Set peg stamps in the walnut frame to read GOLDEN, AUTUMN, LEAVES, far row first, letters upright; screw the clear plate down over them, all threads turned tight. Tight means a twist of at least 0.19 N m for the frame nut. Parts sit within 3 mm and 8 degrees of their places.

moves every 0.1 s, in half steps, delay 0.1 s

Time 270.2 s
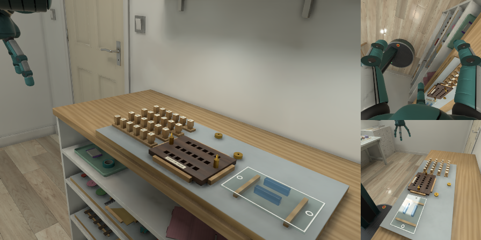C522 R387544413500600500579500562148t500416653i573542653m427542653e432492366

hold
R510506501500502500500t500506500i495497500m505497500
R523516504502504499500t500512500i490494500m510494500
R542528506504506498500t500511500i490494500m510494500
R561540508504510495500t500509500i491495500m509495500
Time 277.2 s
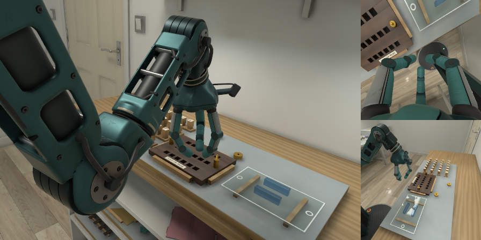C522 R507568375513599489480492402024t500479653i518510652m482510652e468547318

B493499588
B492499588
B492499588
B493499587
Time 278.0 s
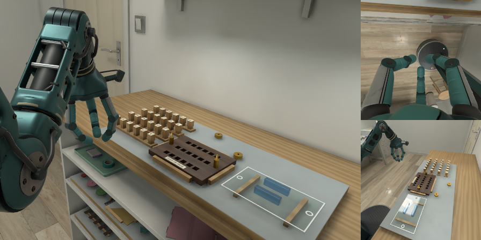C522 R449568384517599497531492405024t500479653i518510652m482510652e443547315

B493499578
B494499575
B494499571
R501500502 B495499568
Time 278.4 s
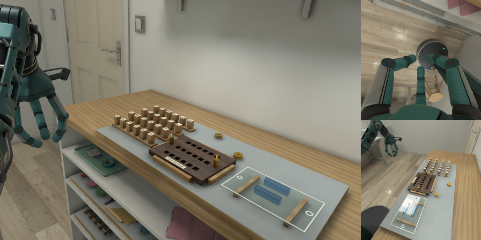C522 R423568377517599501552492415024t500479653i518510652m482510652e434547309

B495499565
B495499560
B495499556
B496499552
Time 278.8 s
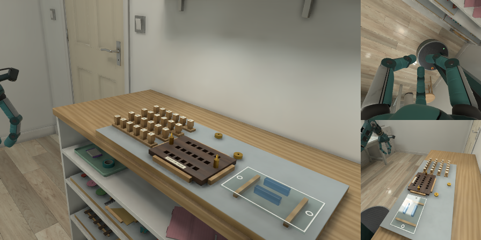C522 R403568368517599504568492427024t500479653i518510652m482510652e427547303

R502500499 B496499547
B497499542
B497499537
B498499532
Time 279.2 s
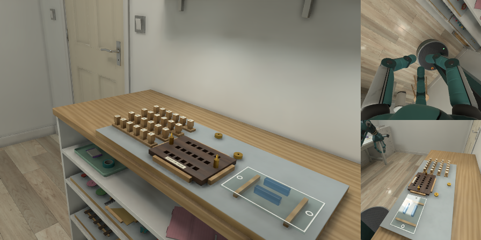C522 R390568359516599506578492437024t500479653i518510652m482510652e423547297

B498499527
B498499522
R500500502 B499499516
R502500502 B500499509
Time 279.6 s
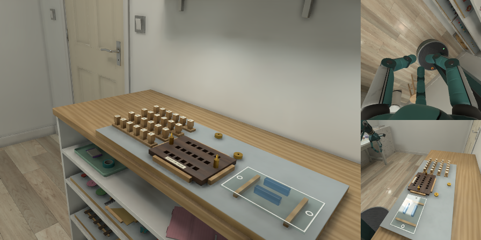C522 R383568352515599508583492444024t500479653i518510652m482510652e421547294

hold
B502499498
B507499490
B513499482
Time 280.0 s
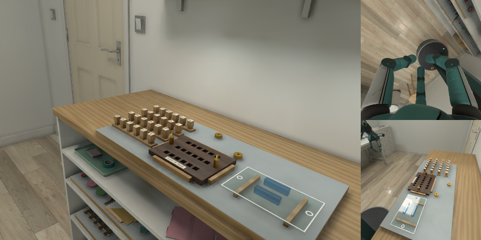C522 R382568352515599508583492445024t500479653i518510652m482510652e420547294

B519499475
B524499469
B530499463
R500500502 B535499457
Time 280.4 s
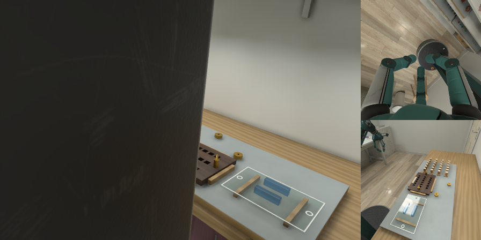C522 R384568361516599507578492438024t500479653i518510652m482510652e417547300

B539498450
B542498442
B546498437
B550497432
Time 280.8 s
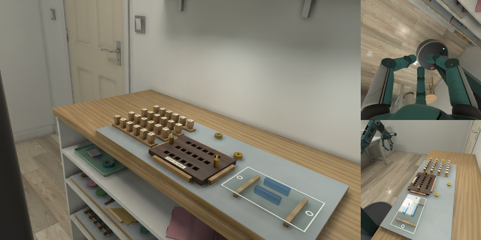C522 R387568380516599504567492427024t500479653i518510652m482510652e410547315

B552497427
R502502504 B554496423
B556496421
B557496418
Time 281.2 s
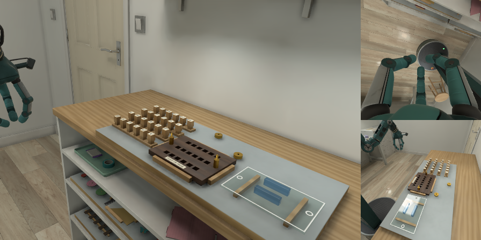C522 R397568405517599500550492414024t500479653i518510652m482510652e405547336

B557496418
B557496417
B557496419
B556496419
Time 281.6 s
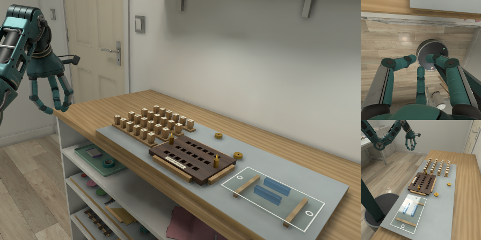C522 R414568429516599496527492404024t500479653i518510652m482510652e404547360

B553496422
B551496425
B548496431
B545497436
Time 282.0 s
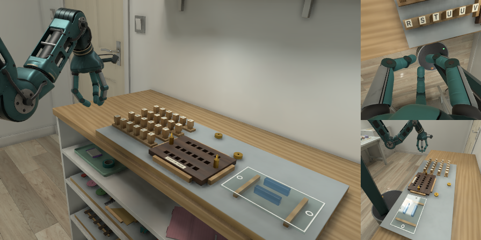C522 R435568447515599492503491400024t500479653i518510652m482510652e410547382

B541497443
B537498448
R498498499 B532498455
B527499463
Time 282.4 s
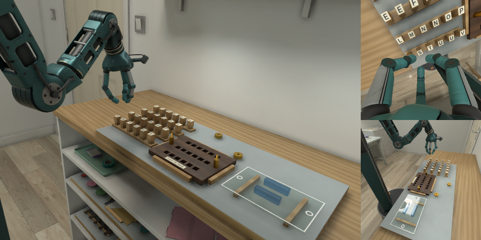C522 R455568457513599489485491402024t500479653i518510652m482510652e418547398

B522499471
B517499479
B511499485
R498500499 B505499493
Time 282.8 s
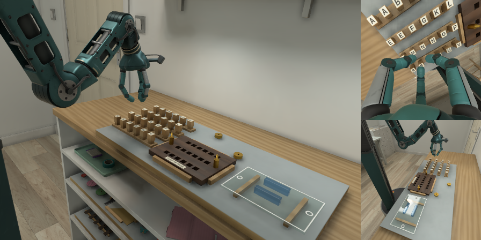C522 R466568462512599488475491403024t500479653i518510652m482510652e423547407

hold
hold
R499498498
hold
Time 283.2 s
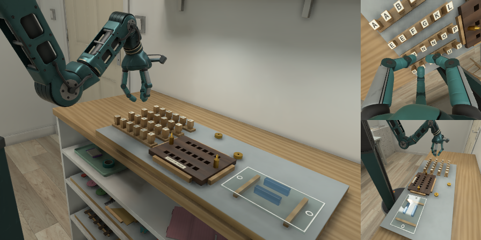C522 R466568462512599488474492404024t500479653i518510652m482510652e424547408

hold
hold
hold
hold
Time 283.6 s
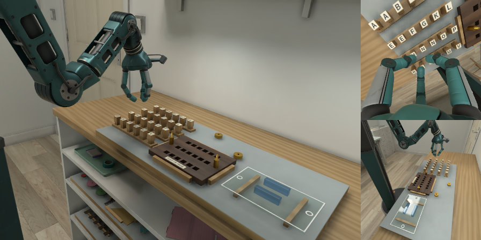C522 R467568462512599488474492404024t500479653i518510652m482510652e424547408

B500500500 E497500
E482497
E457494
E426489
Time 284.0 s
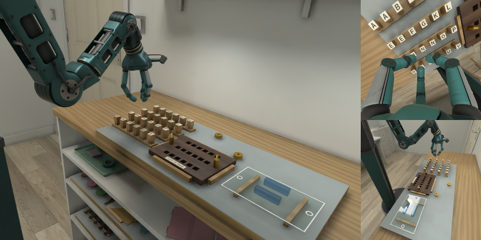C522 R467568462512599488474492404024t500479653i518510652m482510652e424547408

E396485
E370481
E351479
E340477
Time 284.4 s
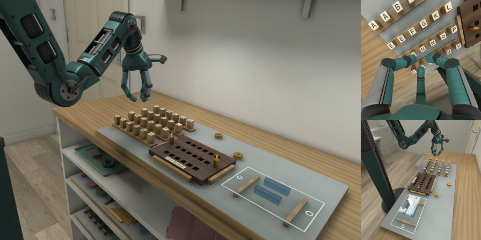C522 R467568462512599488474492404024t500479653i518510652m482510652e424547408

E338477
E346478
E362480
E385484
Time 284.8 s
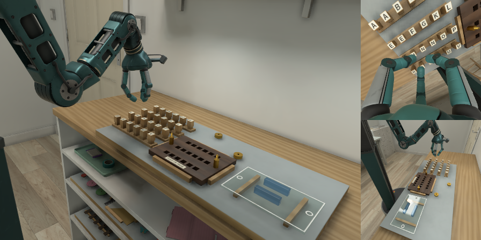C522 R467568462512599488474492404024t500479653i518510652m482510652e424547408

E415488
E448493
hold
hold
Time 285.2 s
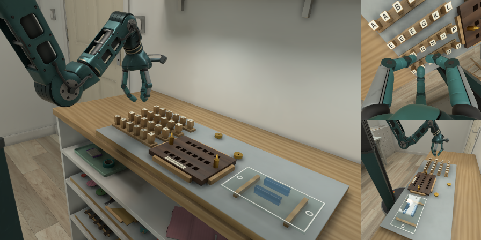C522 R467568462512599488474492404024t500479653i518510652m482510652e424547408

hold
hold
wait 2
R512504501
R527510502
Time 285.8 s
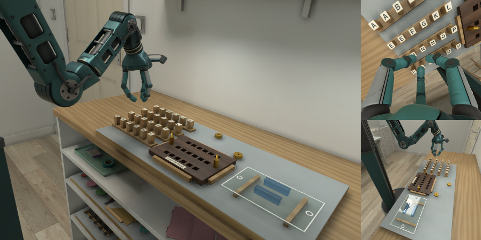C522 R467568462512599488474492404024t500479653i518510652m482510652e424547408

R551520503
R572532503
R578542504
R572546505
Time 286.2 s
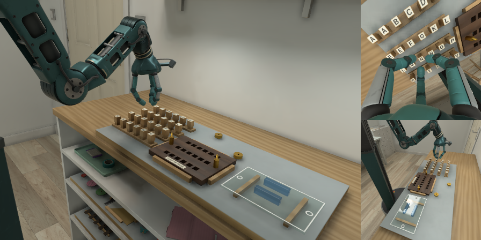C522 R477572463512599488474491404024t500479653i518510652m482510652e428546409

R547540503
R520530502501500498500
R504516501
R498506499
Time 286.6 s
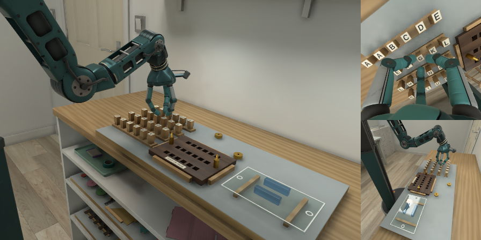C522 R487581463512599488474491404024t500479653i518510652m482510652e432544409

hold
hold
R500512500
R500524500
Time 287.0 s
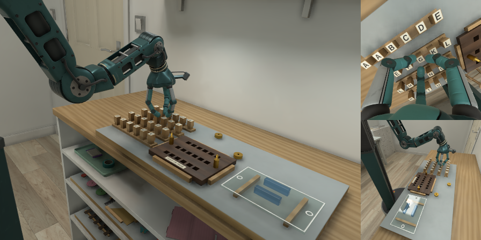C522 R487581463512599488474491404024t500479653i518510652m482510652e432544409

R500524500
R499516502
hold
R500502500
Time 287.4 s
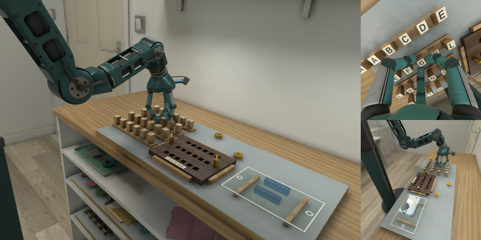C522 R487586463512599488474491404024t500479653i518510652m482510652e431545408

hold
Rt500505500i496498500m504498500
hold
Rt500505500i496498500m504498500
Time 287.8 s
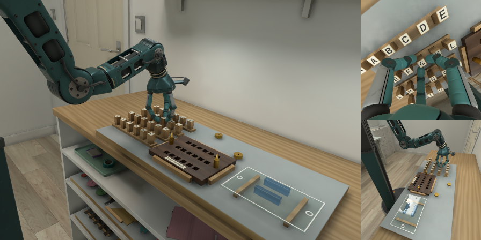C522 R487586463512599488474491404023t500480653i517510652m483510652e431545408

Rt500502499i498499499m502499499
Rt500505498i494497497m506497497
Rt500508496i490494495m510494495
R500494500t500509495i489494494m511493494
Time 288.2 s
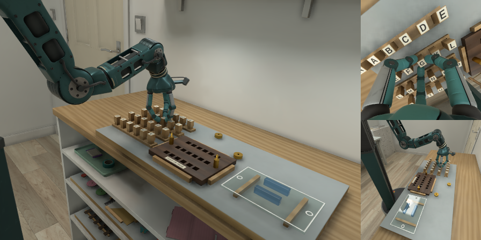C522 R487586463512599488474491404019t500483653i516509652m484509653e431545408

R500482500
R502464499t500508496
R504446493
R513440477i491495496
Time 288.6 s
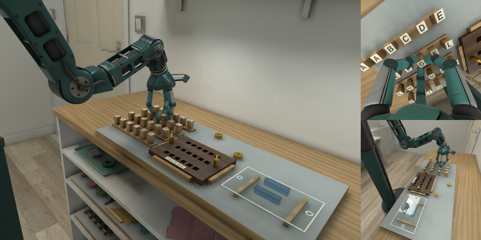C522 R487582463512599488474491404017t500484652i514508651m485509652e432545409

R526446455501500502500
R538460434
R547476420501500502500
R551490413
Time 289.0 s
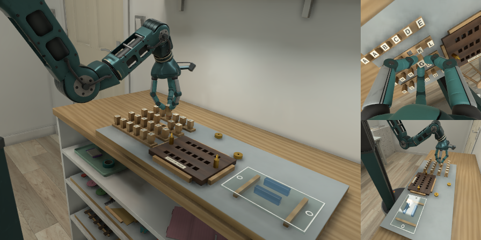C522 R492571455512599489474492404017t500484652i514508652m485509652e436544407

R552498409501500502500
R549504412
R547514420
R537526438499500502500
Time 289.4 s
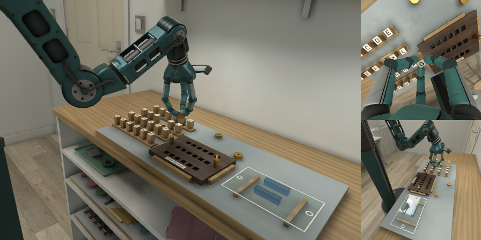C522 R503570436510599491474494404017t500484652i514508652m485509652e441544399

R521540464
R508544486
R501538496
R498524499
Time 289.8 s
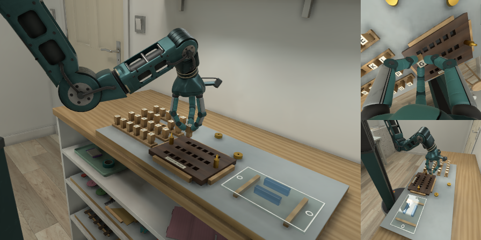C522 R509577427509599491475493404017t500484652i514508652m485509652e441544395

Ri491496496m511493494
R500502500
hold
R500500500
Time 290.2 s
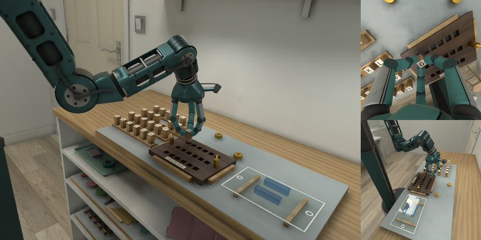C522 R508581427509599490474493404017t500484652i514508652m485509652e440545395

R499500502500502500500
R501502502499506502500
R503504503499508504500
R501508502
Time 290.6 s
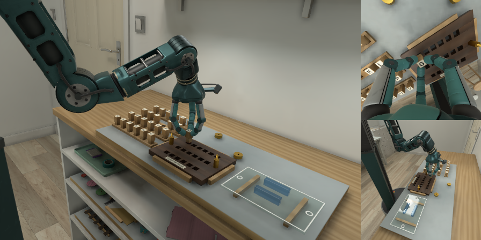C522 R509581427508599490472492404017t500484652i514508652m485509652e440545395

R500512500i491496496m511492494
R498516499
R500516500
R500516500i491496496m511492494
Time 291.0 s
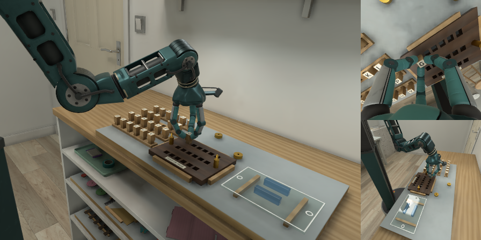C522 R509584427507599490471492405017t500484652i514508652m485509652e440545395

R500512500t500504499i495498498m506496497
Rt500499500i499500500m501500500
Ri501500500m499500500
Rt500498500i502501500m499501500
Rt500498500i502501500m498501500
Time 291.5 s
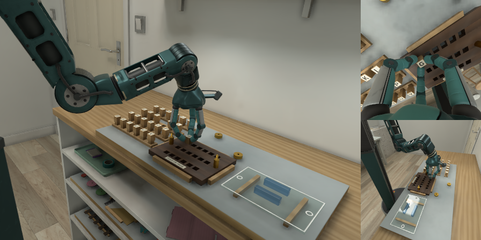C522 R509586427507599490471492405021t500482652i516509652m483510653e440545395

Rt500497500i503501500m498501500
Rt500497500m497502500
Rt500497500i503501500
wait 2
R500494500
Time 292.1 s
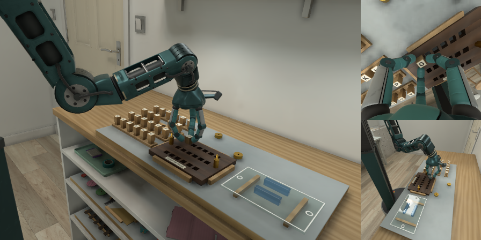C522 R509586427507599490471492405028t500478652i519511652m480511653e440545395

R500482500
R494470505
R485460510501498498500i501500500
R468460524t500502500i499499500m503498499
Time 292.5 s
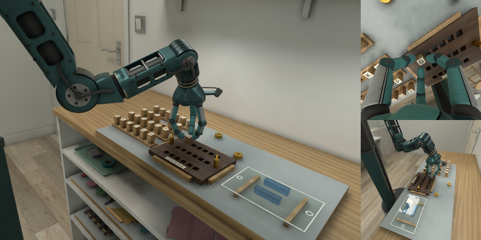C522 R508582428507599490471492405029t500477652i519511652m480512653e440545395

R444472542499498498500t500505498i494497498m507496497
R428484554t500501500i499500500m502499500
R420496560499498498500t500503499i496498499m504498499
R425506557499498498500t500498501i502501501m498501501
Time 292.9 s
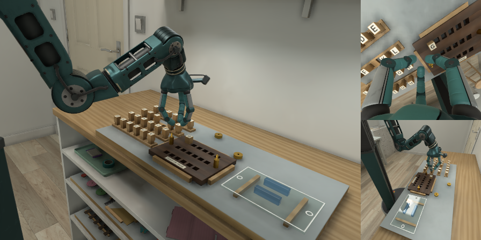C522 R498576435509599489472492404021t500481651i516510651m484509651e435546397

R433518549499496498500t500499501
R452522534i502501501m498501501
R476524516498498499500
R494520505
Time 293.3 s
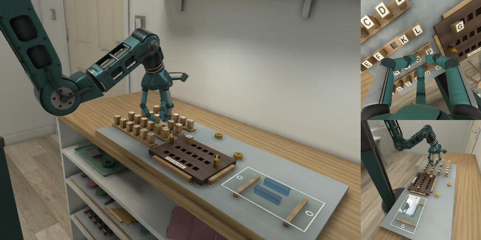C522 R484579446512599489474492404024t500479653i518510652m483510652e426549398

hold
R500502500
hold
hold
R500512500501500498500
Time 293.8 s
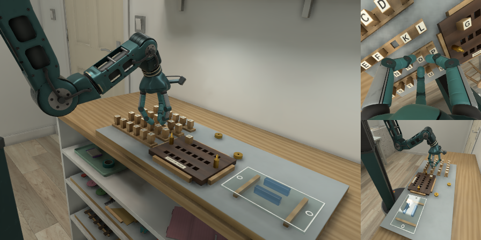C522 R483581446512599488474491404025t500479653i518510652m482510652e425549398

R499522502
R499522502
R500516500
hold
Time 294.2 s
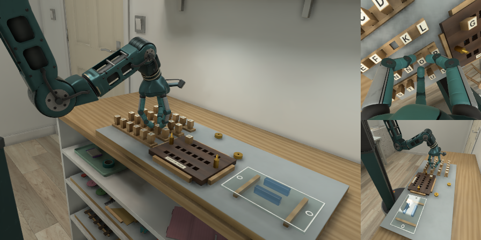C522 R483585446513598488474492404025t500479653i518510652m482510652e424550397

R500502500
hold
Rt500505500i496498500m504498500
hold
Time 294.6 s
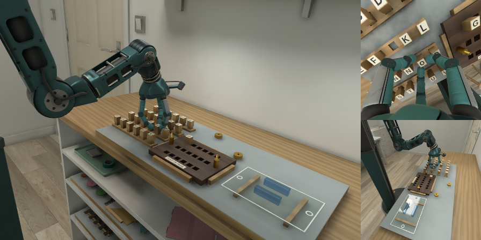C522 R483586446513598488474492404025t500479653i518510652m482510652e423550397

Rt500506500i496498500m504497500
Rt500502499i498499499m502499499
Rt500505497i494497496m506496496
Rt500508495i490494494m511494494
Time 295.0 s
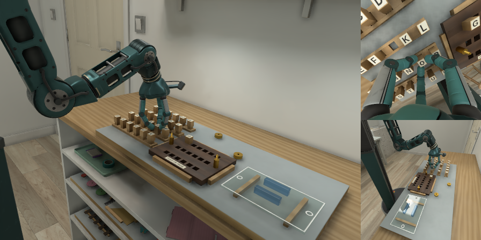C522 R483586446513598488474492404020t500483653i516509653m484509653e423550397

R500494500t500509496i489494495m512493494
R500480500
R505460497
R511442491
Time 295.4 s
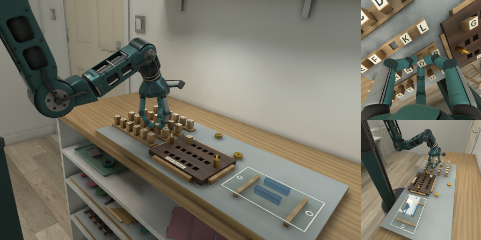C522 R483584446513598488474492404017t500483652i515508652m485509652e424550397

R527438479501500502500m511494494
R549448460
R571464444501500502500
R582480435501500502500
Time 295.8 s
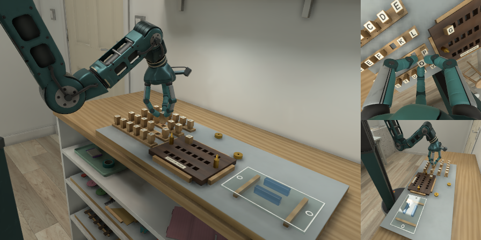C522 R489572442512599489474492404017t500483652i515508652m485509652e431547399

R585496431501500502500
R584508435
R568522447501500502500
R541540468
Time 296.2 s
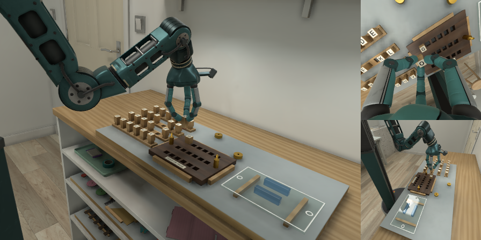C522 R507571428510599490474493404017t500483652i515508652m485509652e442544396

R517546484
R506540495
R500526500
R498514501
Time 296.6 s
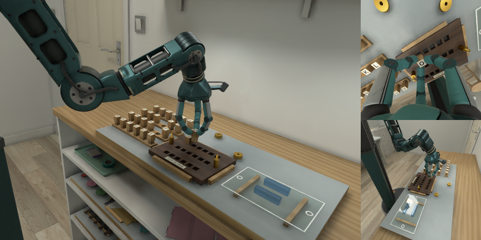C522 R513579423509599491474493404017t500483652i515508652m485509652e444543394

hold
hold
hold
R500498500501498496500
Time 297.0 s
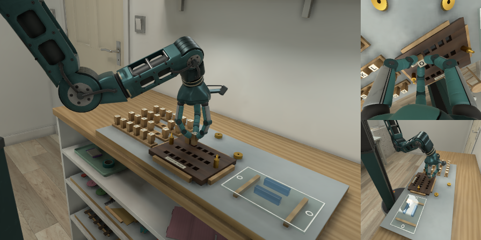C522 R512581423509599491474493404017t500483652i515508652m485509652e443544394

R500500500503496497500
R500504500
R500508500
R500512500
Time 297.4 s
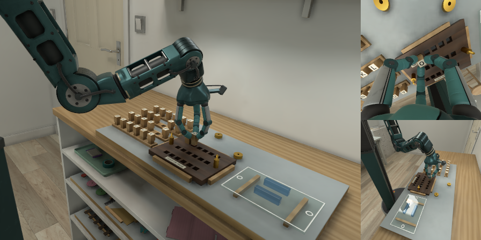C522 R513581423511599492476495403017t500483652i515508652m485509652e442544393

R500516500
R500518500
R500514500t500507497i493496496m508495496
R500508500t500502499i498499499m503498499
